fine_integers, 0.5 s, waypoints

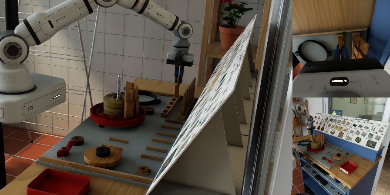R 552 486 109, 1 0 -100, 99 15 1, 7. Base. Camera 1111 -1098 604, -39 86 -33, 90 43 6
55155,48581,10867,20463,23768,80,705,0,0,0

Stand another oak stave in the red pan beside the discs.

54780,46374,17441,19229,24773,117,4,11,1,0
